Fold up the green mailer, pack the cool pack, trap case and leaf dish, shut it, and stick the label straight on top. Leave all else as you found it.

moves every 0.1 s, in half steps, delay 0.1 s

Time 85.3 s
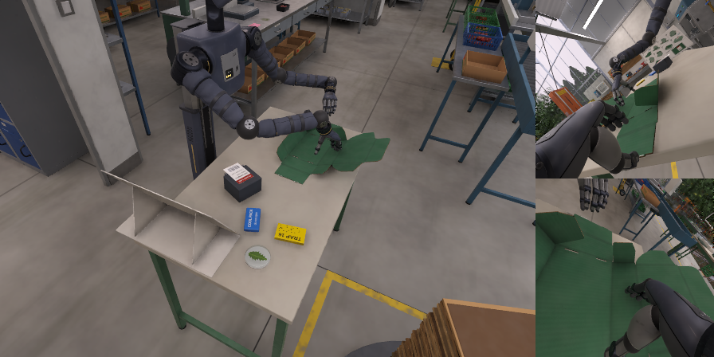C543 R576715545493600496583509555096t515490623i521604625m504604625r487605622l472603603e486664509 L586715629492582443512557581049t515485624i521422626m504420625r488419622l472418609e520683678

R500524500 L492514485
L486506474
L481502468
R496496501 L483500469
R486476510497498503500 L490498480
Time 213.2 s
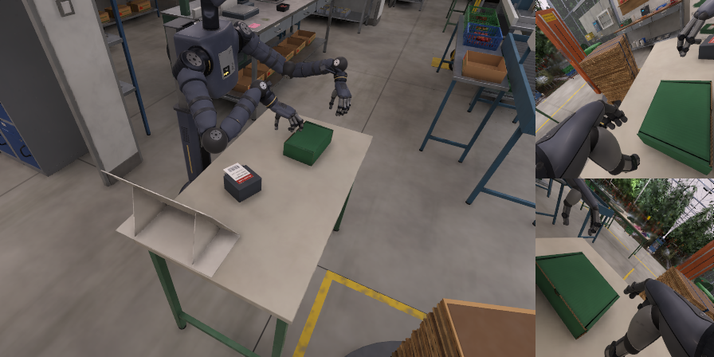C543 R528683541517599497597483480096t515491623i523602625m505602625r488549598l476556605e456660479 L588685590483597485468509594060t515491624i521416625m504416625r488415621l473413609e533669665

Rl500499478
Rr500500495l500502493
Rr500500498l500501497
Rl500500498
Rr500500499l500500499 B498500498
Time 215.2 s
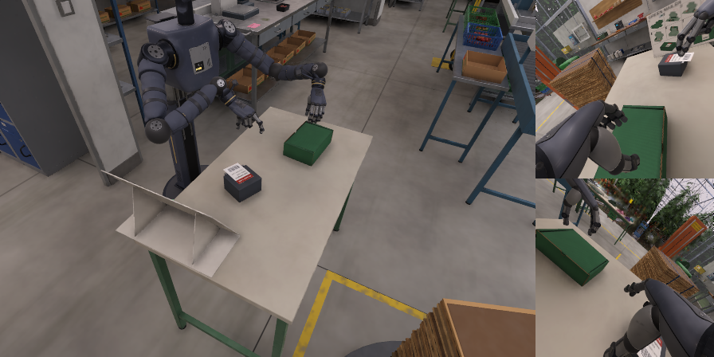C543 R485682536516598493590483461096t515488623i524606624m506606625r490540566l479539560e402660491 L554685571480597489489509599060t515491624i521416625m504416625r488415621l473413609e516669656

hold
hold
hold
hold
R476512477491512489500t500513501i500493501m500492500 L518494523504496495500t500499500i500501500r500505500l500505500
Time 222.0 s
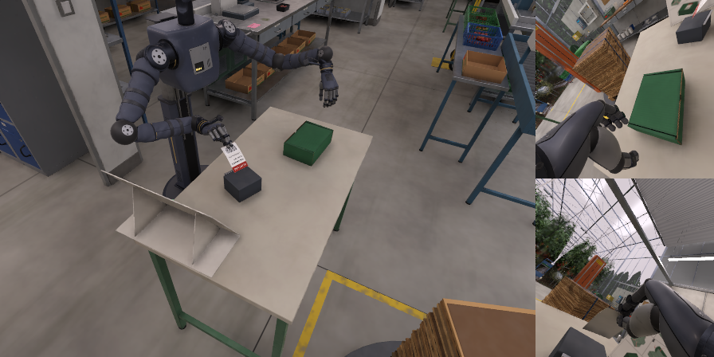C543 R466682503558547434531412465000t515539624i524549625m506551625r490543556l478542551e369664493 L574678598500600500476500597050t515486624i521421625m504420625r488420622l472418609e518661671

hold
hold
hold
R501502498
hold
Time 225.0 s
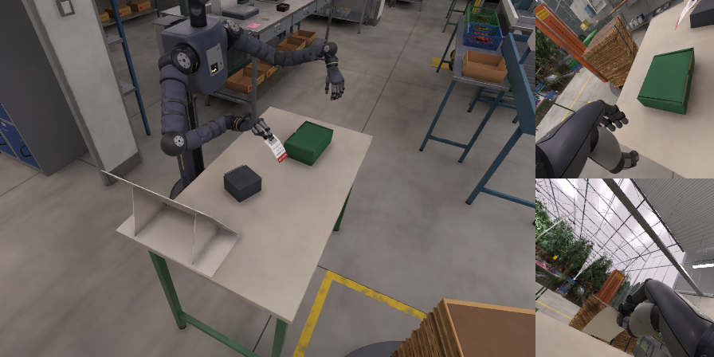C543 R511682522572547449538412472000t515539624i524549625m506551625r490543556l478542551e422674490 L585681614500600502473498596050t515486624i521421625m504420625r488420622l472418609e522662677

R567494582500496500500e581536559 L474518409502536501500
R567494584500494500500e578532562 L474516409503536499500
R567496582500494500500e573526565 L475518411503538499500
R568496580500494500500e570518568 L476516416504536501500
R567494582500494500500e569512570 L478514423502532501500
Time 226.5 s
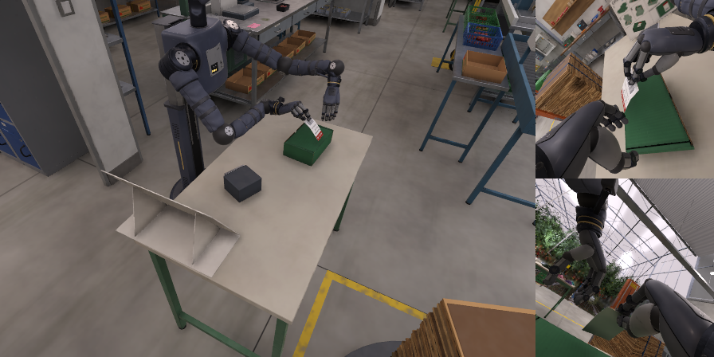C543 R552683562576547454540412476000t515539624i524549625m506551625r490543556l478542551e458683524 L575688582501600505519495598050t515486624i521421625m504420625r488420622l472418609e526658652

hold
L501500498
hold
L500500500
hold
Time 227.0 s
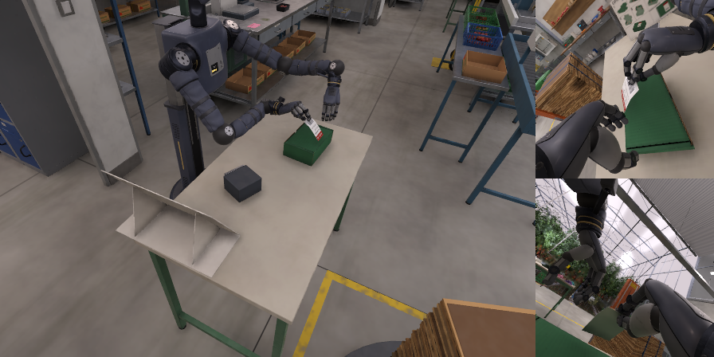C543 R552683562576547454540412476000t515539624i524549625m506551625r490543556l478542551e458683524 L576688582501600505519495598050t515486624i521421625m504420625r488420622l472418609e526658652

hold
R498516499
R498530499
R495534503
R492532506
R484530509
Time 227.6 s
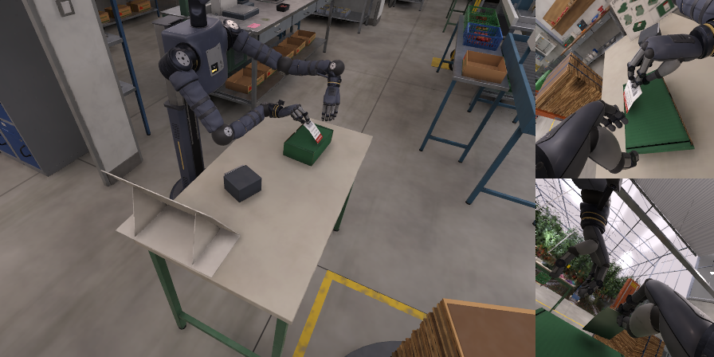C543 R551688562576547454540412476000t515539624i524549625m506551625r490543556l478542551e457684524 L576688582501600505519495598050t515486624i521421625m504420625r488420622l472418609e526658652

R482528511e492508504
R482528511e492506504
R482530511e489508507
R482532511e489512509
R487532508 L497504495
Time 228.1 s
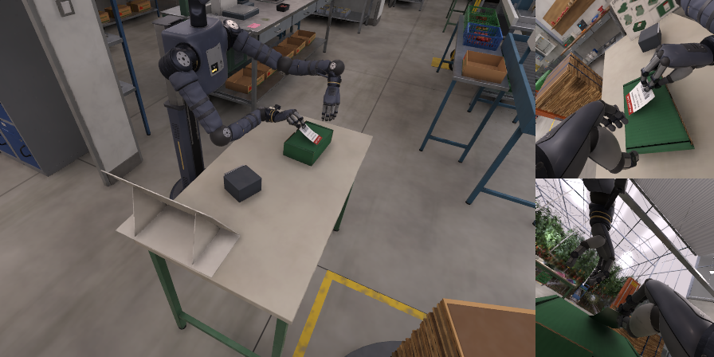C543 R546697565576547454540412476000t515539624i524549625m506551625r490543556l478542551e454687527 L576688582501600505519495598050t515486624i521421625m504420625r488420622l472418609e526658652

R492520506 L481514468504508499500
L464526439507516498500
L452536423510520497500
L452540423510522495500
L466542444508516496500
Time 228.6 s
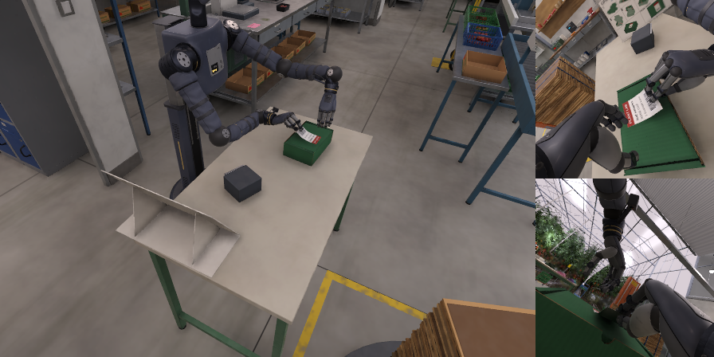C543 R545700566576547454540412476000t515539624i524549625m506551625r490543556l478542551e453688528 L569693571503600510528490595050t515486624i521421625m504420625r488420622l472418609e525659644

L482544471504508499500
L492544491
L498540499
L500524500
Lm499499501
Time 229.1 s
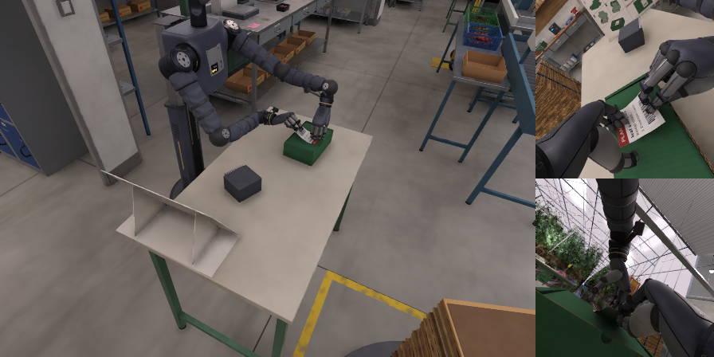C543 R545700566576547454540412476000t515539624i524549625m506551625r490543556l478542551e453688528 L564703563505599513536486592049t515486624i521422625m505422625r488420622l472418609e522660636

L501516503i500498501m499498501
Li500497501m499497501
Rt502511496i499498499m500496498 Li500496501
Rt501504499i500499500m500499499 Lm500496501
R503498499t500499500i500501500m500501500 Li500495500
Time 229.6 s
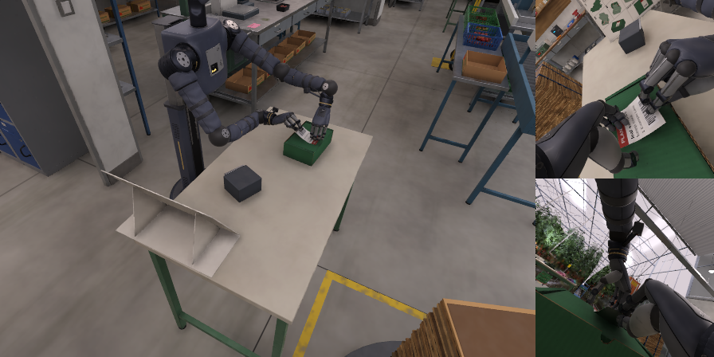C543 R545700566576546454540411476000t515539624i524550625m506551625r490543556l478542551e453688528 L564703563504599512536488593048t515486624i521423625m504423625r488420622l472418609e522660636

R503496499t500498500i500502501m500502500 Lm500495501
R503496499t500497500i500504501m500504500 Li500494500
R500496500t500496500i501507501m500505500 Li500494501m500495502
R500496500t500488499i500516500m500512500r500498504l500498504
R500496500t500488499i500515501r500499503l500499503 Li500494501m500495502
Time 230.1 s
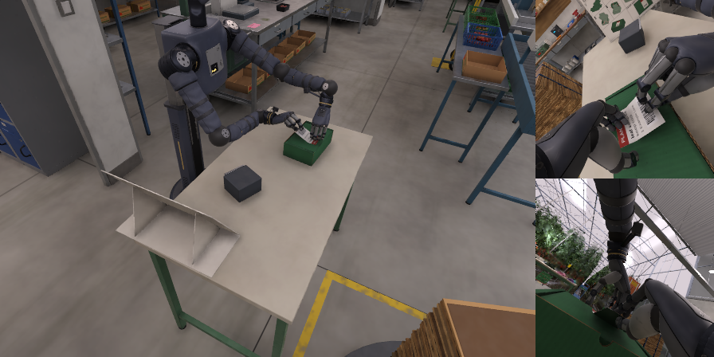C543 R545699566576547454540411476004t515535625i523551626m506555625r490543556l478542551e453688527 L564703563505599512536488593049t515486624i521422625m504422624r488420622l472418609e522661636

R500496500t500490499i500510499r500498507l501498506 Li500493501
R499496502t500494499i500504499r500500504
Rt500498499r500500504l500500503 Lm500494502
Rr500500502l500500502 Li500493501
Rt500501500r500500502 Li500492500
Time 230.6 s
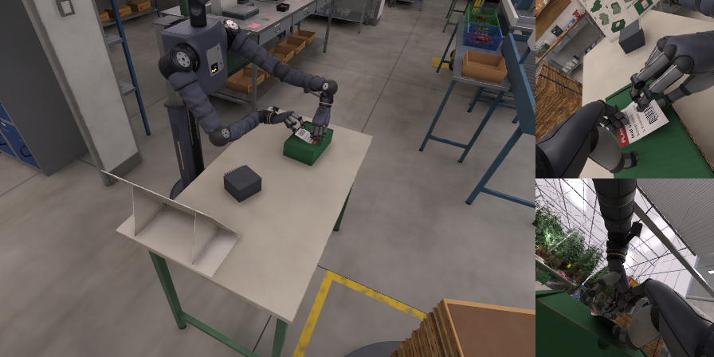C543 R545698565576546454540411476030t515521624i523565626m506565625r490541563l479539557e453688527 L564703563505599511536488593049t515486624i521422625m504421625r488420622l472418609e522660636

Rt500502500
Rt500503501r500499501l501500501 Li500492500
R494500504t500504501r500499501
R486502510 Lm499494502
R473502516t500503500
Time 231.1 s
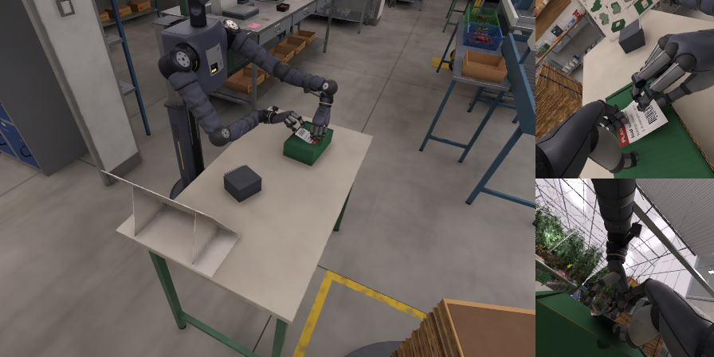C543 R545698566576546454540411476028t515523625i523565626m506565625r490540565l479539559e453688527 L564703563505599511536488593050t515486624i521420625m504421625r488420622l472418609e522660636

R460498524t500503499
R448492523t500503499
R442484508e480506485 Li499496500
R448476480t500502500
R454464455 Li499498500
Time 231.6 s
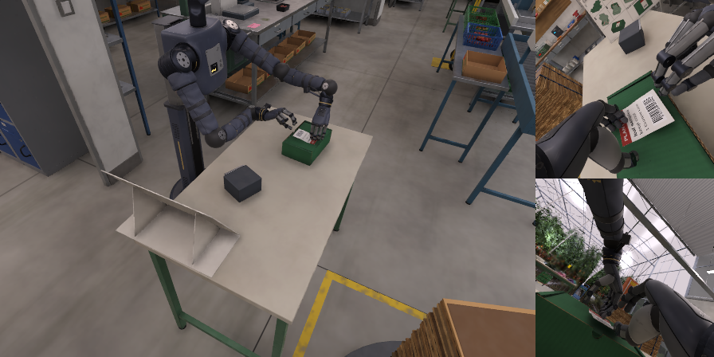C543 R533696570576546454540411476024t515527624i523566626m506565625r490540566l479539559e448691527 L564703563505599511536488593052t515486624i521418625m504420625r488420622l472418609e522661636

R457460445
R460462449 Li499499501
R475476466e485486463
R492492487e497492484 Li499499500
R503500497 Li499500500m500494501
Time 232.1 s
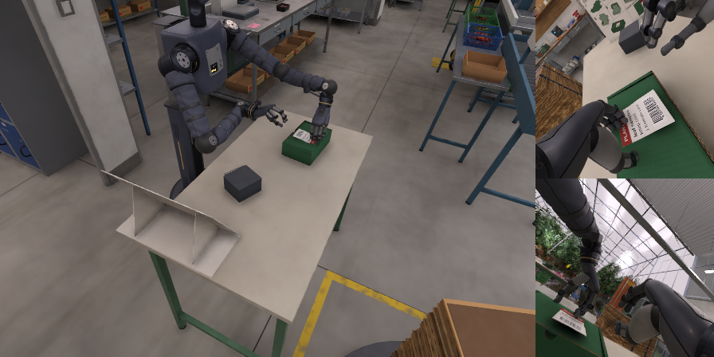C543 R522687559576547455540412476022t516528624i523566626m506565625r490540566l479539559e441688514 L564703563505599511536488593051t515486624i521418626m503421626r488420622l472418609e522660636

hold
Li500501500
Lm501494501
R504502499
R507502498 Li499502500
hold
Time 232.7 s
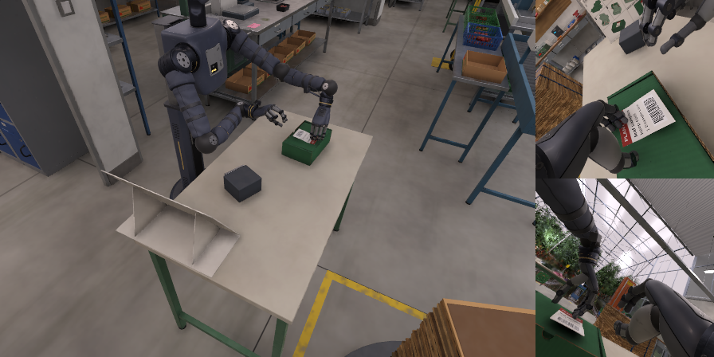C543 R522687559576547454540411476022t516528624i523566626m506565625r490540566l479539559e441688513 L564703563504599511536488593051t515486624i521419625m504421625r488420622l472418609e522660636

hold
Li499503500
Lm500494502
Rt499494500i500506500m500506500 L498516506i499503500
Rt499485500i500514500m500515500 L484516509i499504500
Rt500480500i500519500m500520500 L469514511
L456514511
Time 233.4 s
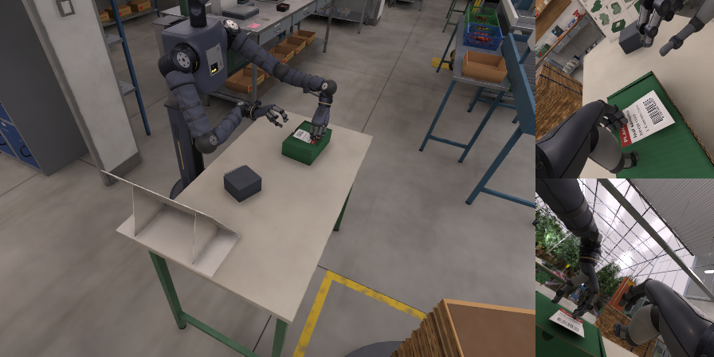C543 R523687559576547454540412476034t515522624i523572626m506572625r490540566l479539559e442688513 L563703563505599511535488593050t515486624i520421625m503421625r488420622l472418609e522662638

L450512511
Rt500497500 L447512514i501499500
Ri500501500 L446514517i501497501m501495501
L447514526i501497501
L457512538m502496501
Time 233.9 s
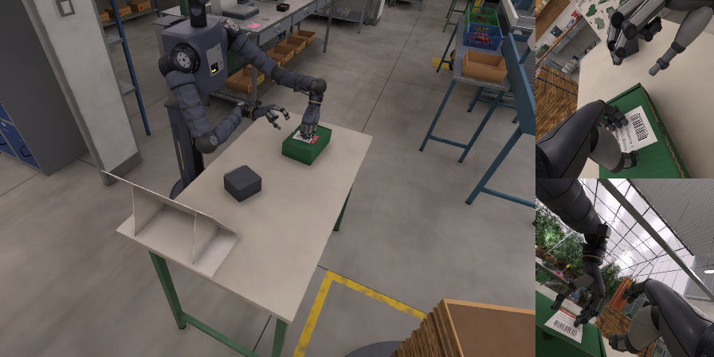C543 R523687559576547454540412476064t515507624i523586626m506586625r490540566l479539559e442688513 L551703565505599511535487593050t515486624i521423625m503419626r488420622l472418609e519669645

L486510548
L515510549i500500499m501499501
L538510532m501501501
L551512511m500504501
L558512490m499505501
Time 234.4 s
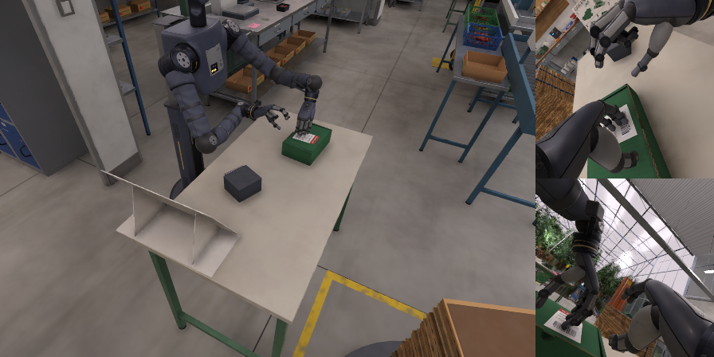C543 R522687559576547454540411476064t515507624i523586626m506586625r490540566l479539559e441688513 L549703574505599511536488593053t515486624i521421625m506415626r488420622l472418609e518672654

L559510476
L558510471m499501501
L551510469m498498501
R503502499 L530510462m498496502
L509508455i500498501
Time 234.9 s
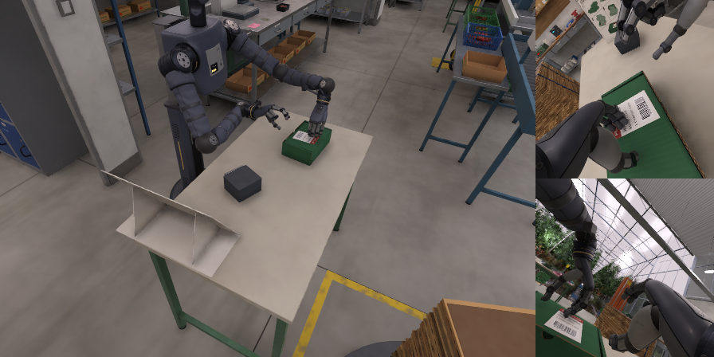C543 R522687559576547454540411476064t515507624i523586626m506586625r490540566l479539559e442688513 L563703568504599512536487592047t515486624i521422625m505425625r488420622l472418609e522663642

L490498454m499493502
L482482465i500495501m499492502
L487456494500498500500m499493501
L499436527498496499500i500500499m500499500
L515442568494490500500i500501500m501502499
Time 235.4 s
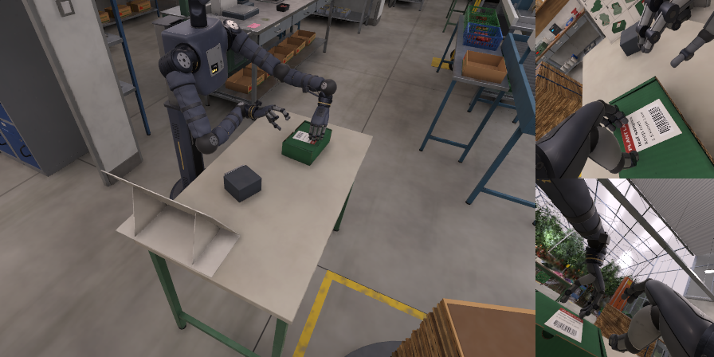C543 R523687558576547454540412476064t515507624i523586626m506586625r490540566l479539559e442688513 L562699560504599513535486593052t515486624i521419626m503418627r488420622l472418609e522660635

L524460592491484501500i500501500m501503499
L528472604490482503500e506514595
L529472603492482504500
L529470603492482504500
L527470600490484503500
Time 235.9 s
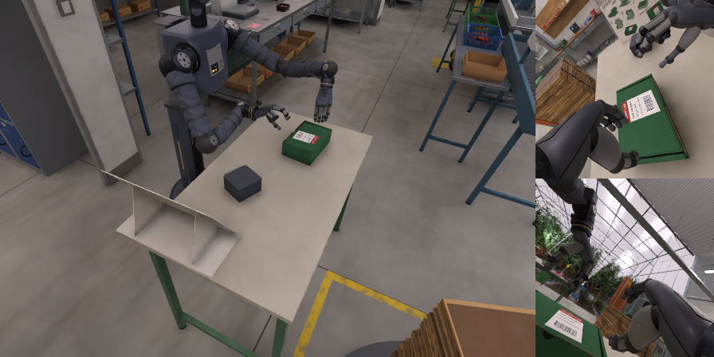C543 R523687559576547454540412476064t515507624i523586626m506586625r490540566l479539559e442688513 L568688582502600506523493597050t515486624i521420626m504420626r488420622l472418609e524662656

L527472596493484502500
L521478581495486503500
L511488544
hold
L499500497500500500500
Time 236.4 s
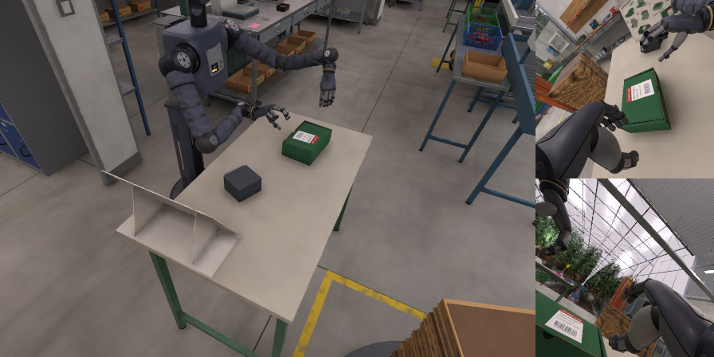C543 R523687559576547454540412476064t515507624i523586626m506586625r490540566l479539559e441688513 L573681604500600500510500599050t515486624i521420626m504420626r488420622l472418609e523662672

L501500498
hold
L500500500
R497498501
R497498503
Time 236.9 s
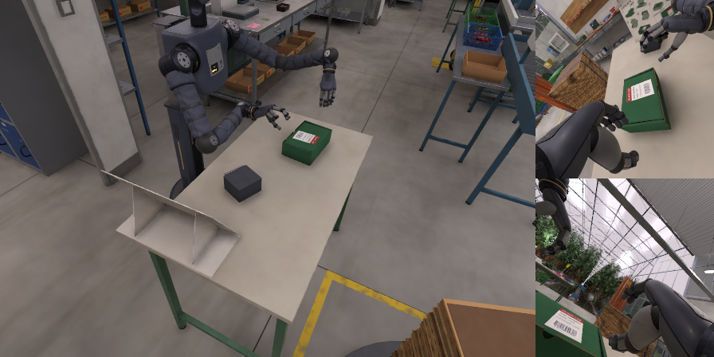C543 R523687559576547454540412476064t515507624i523586626m506586625r490540566l479539559e441688513 L574681604500600500510500599050t515486624i521420626m504420626r488420622l472418609e523662672

hold
hold
R498500499
hold
Ri500501500
Rt500497500i500505500m500502500r500499503l500500501
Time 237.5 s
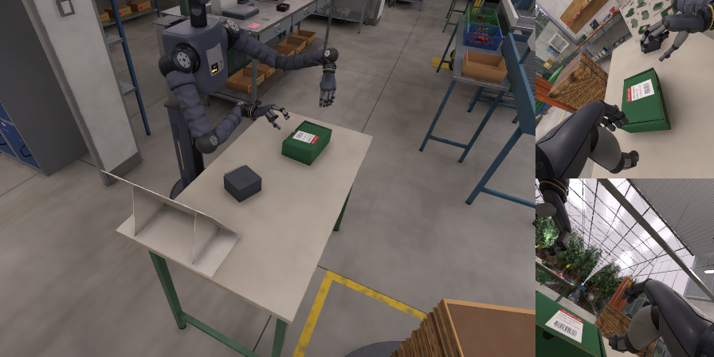C543 R522687559576547454540412476064t515507624i523586626m506586625r490540566l479539559e441688514 L573681604500600500510500599050t515486624i521420626m504420626r488420622l472418609e523662672

Rt500490501i499511501m499508501r500497518l501496509
Rt500484499i498513500m498515500r498518546l500505533
Rt500485498i498511499m498517500r497555552l496534547
Ri498508498r498560535l492564532
Rr499547509l493558508
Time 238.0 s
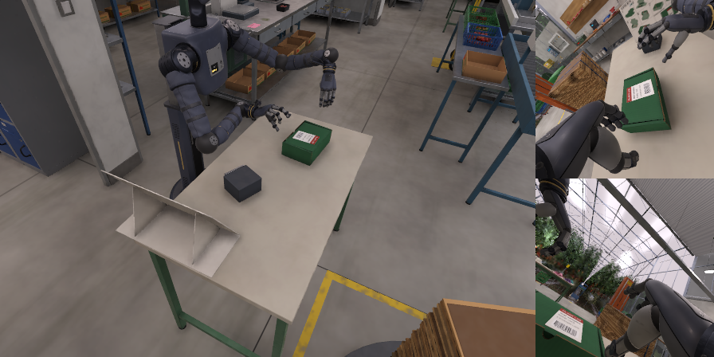C543 R522687559576547454540412476096t515490624i522602625m504603626r488573621l478557604e441688514 L573682604500600500510500599050t515486624i521420626m504420626r488420622l472418609e523662672

Rr500521498l496532494
Rr500510498l500511495
Rl500504498 B500500498
B500500489
B500500475
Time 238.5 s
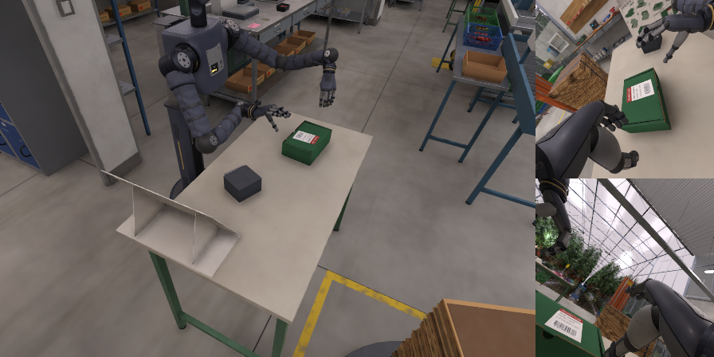C543 R522687559576547454540412476096t515488623i521605624m504606626r487607622l472604602e441688513 L573682603500600500511500599050t515486624i521420626m504420626r488420622l472418609e523662672

L499500496 B500500459
R499500496 B500500447
B500500437
R499500497 L499498497 B500500430
L498498499500502500500 B500500427
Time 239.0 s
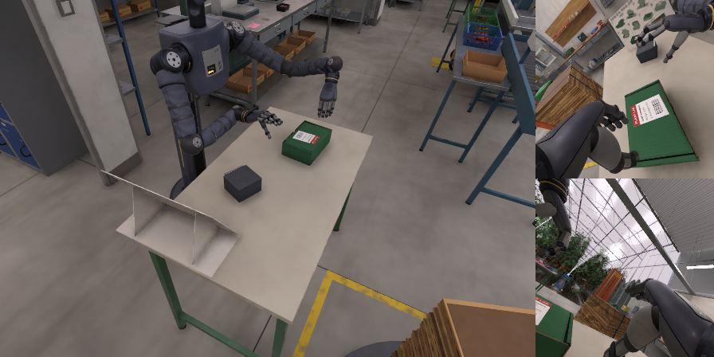C543 R511687540566547441535412469096t515488623i521605624m504606626r487607622l472604602e426688510 L569682574500600500528500596050t515486624i521420626m504420626r488420622l472418609e531662654

L498500499 B500500427
B500500430
B500500436
B500500445
B500500457
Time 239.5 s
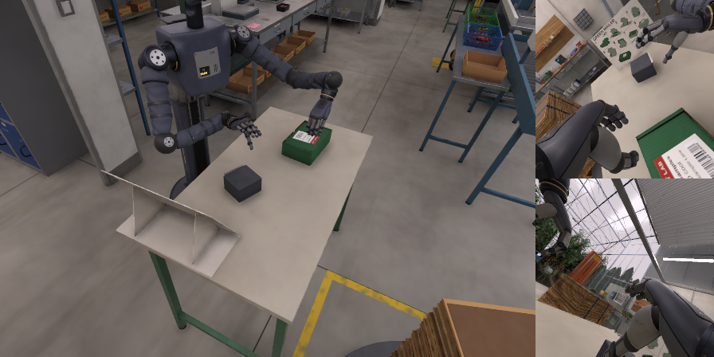C543 R490687518549547426526412461096t515488623i521605624m504606626r487607622l472604602e399688511 L555682536500600500553500585050t515486624i521420626m504420626r488420622l472418609e538662622

L501500503 B500500471
L503500503 B500500486
R503498503 L504500506500498500500
hold
hold
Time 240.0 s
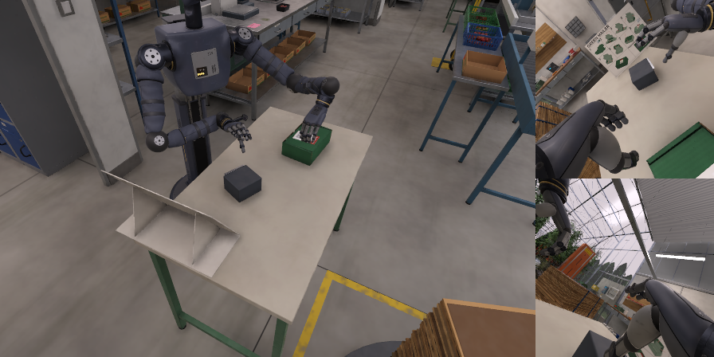C543 R483687513543547423523412459096t515488623i521605624m504606626r487607622l472604602e390688513 L549682526500600500558500581050t515486624i521420626m504420626r488420622l472418609e539662611

hold
hold
R482484471508506501500t500510502i500494501m500495500r500494500l500496502
R464468439516510501500t500517502i500488501m500488500r500488500l500491505
R453460421523512501500t500515501i500487501e456472462
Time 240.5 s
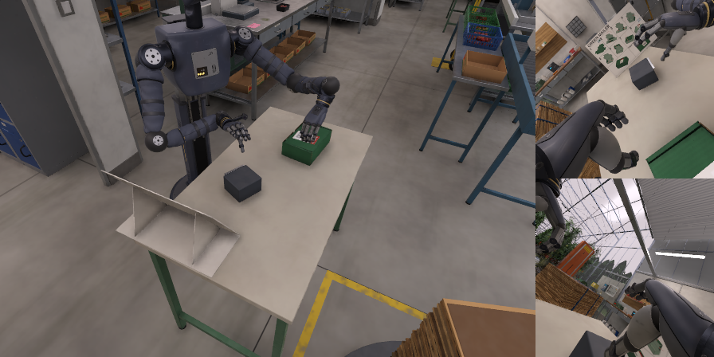C543 R480685509541550424522413455094t515493624i521601625m504603626r487603622l472602604e389687512 L549682527500600500558500581050t515486624i521420626m504420626r488420622l472418609e539662611

R450456418523514499500t500510500i500489500m500489500r500489500l500494503e458468461
R450454416523514499500t500509500i500490500m500489500r500489500l501491503e459466465
R450456416523514501500t500511500i500490500m500488500r500489500l501490502e458464467
R450456416525516502500t500510500i501490500m500488500r500489500l500489501e460462468
R450456416525516502500t500503500i500499500m500499500r500494500l500494500e462460468
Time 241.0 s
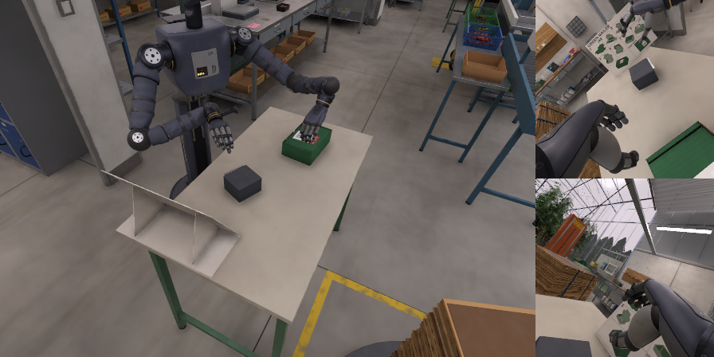C543 R467674487532566432516426435055t515513625i521582626m504584626r488584622l473586609e377679503 L549682527500600500558500581050t515486624i521420626m504420626r488420622l472418609e539662611

R450456416523514501500t501518497i500491499m500495499r500494500l500494500e463458471
R449456415523514501500t500499499i500499499m500499499e463458473
R449456415523516499500t501515497i500488499m500492499e466458476
R450456416523516499500t499493501i500501500m500498500e469456479
R451458414525514502500
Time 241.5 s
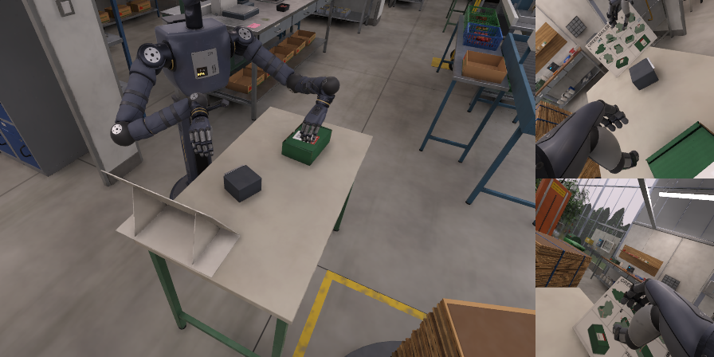C543 R453663465523580445506442419034t516525623i521572625m504576625r488577622l473579609e367668495 L549682527500600500558500581050t515486624i521420626m504420626r488420622l472418609e539663611

R451458414525514502500
R449460413525516500500t500497500
R447464412527518501500
R446470410533520503500e505460479
R447476408537522502500e514460477
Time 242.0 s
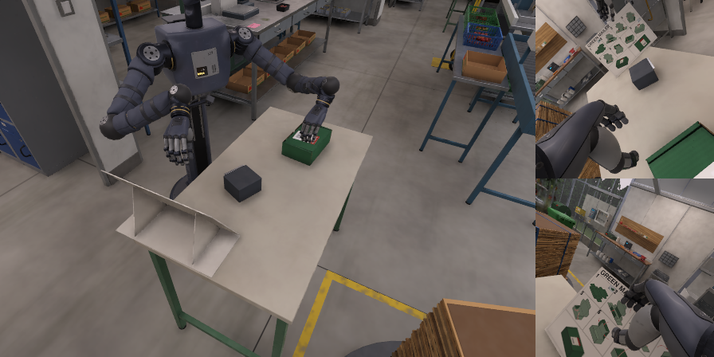C543 R439653442516592464493464407044t515518624i521576625m504577625r488577622l473579609e362657491 L549682527500600500558500581050t515486624i521420626m504420626r488420622l472418609e539662611

R447484406540526501500
R447492406544528502500
R449498409546528503500
R449502413544526502500
R456504424539524503500
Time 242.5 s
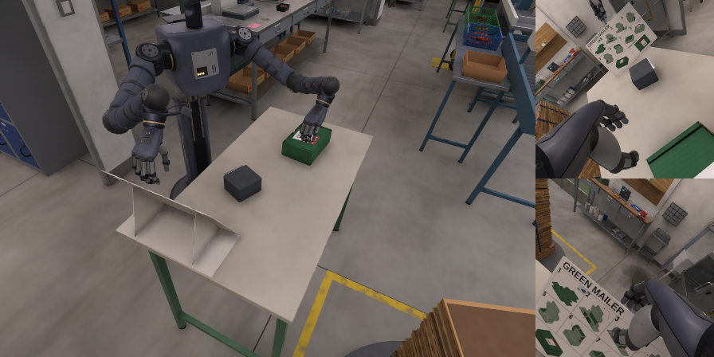C543 R424650419510599501470504405044t515518624i521576625m504577625r488577622l473579609e371646484 L549682526500600500558500581050t515486624i521420626m504420626r488420622l472418609e539662611

R461504434535522503500
R472504452525516502500
R484502478510508501500
hold
hold
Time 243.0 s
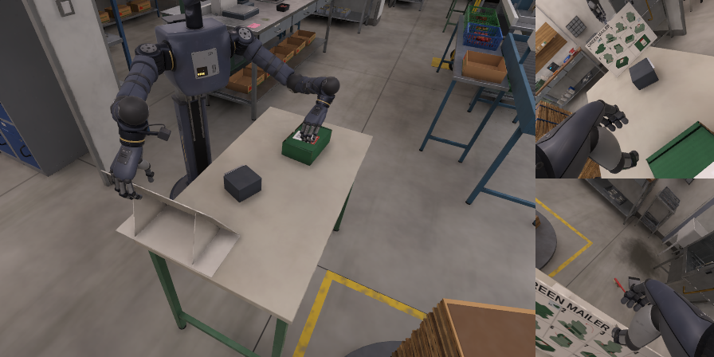C543 R417651407511597523458525413044t515518624i521576625m504577625r488577622l473579609e383632480 L549682526500600500558500581050t515486624i521420626m504420626r488420622l472418609e539662611

R500500500
hold
hold
R501500498
hold
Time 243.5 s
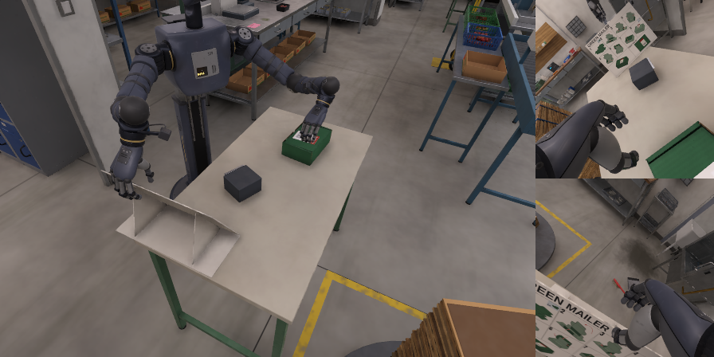C543 R417651407511597522458524413044t515518624i521576625m504577625r488577622l473579609e383632480 L549682526500600500558500581050t515486624i521420626m504420626r488420622l472418609e539662611

hold
hold
R505518510t500505500i500496500m500496500r500494500l500495500
R508534520
R509542524502498501500t500505500i500496500m500496500r500494500l500495500
R507542523t500503500i500496500m500496500l500497500
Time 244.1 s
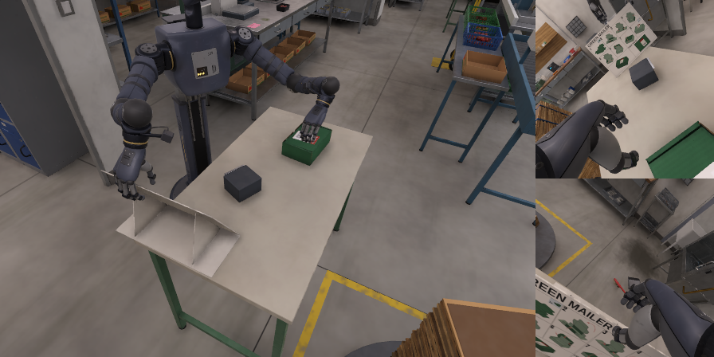C543 R418655409511597521458524413038t515521624i521573625m504574625r488572622l473575609e382636481 L549682527500600500558500581050t515486624i521420626m504420626r488420622l472418609e539662611

R509542524t501510498i500495499m500498499
R507538522500498500500t500501500i500498500m500498500
R506524515t501509498i500496499m500498500
Rt502518495i500491498m500494499
Rt500502500i500499500m499500500
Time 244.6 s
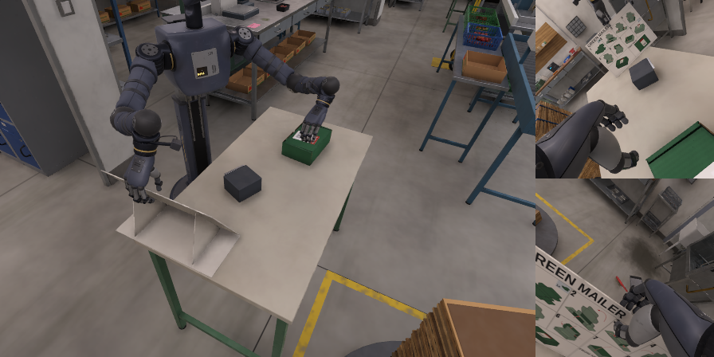C543 R420664414510597522459524412027t515528624i521568625m504570625r488570622l472572609e378644483 L549682527500600500558500581050t515486624i521420626m504420626r488420622l472418609e539662611

Rt499490503i500504502m500501501
Rt499489503i500502502m500498501r500495500l500496500
Ri500497500r500494500l500495500
Ri500494500m500495500r500494500l500495500
Ri500495500m500495500r500494500l500495500
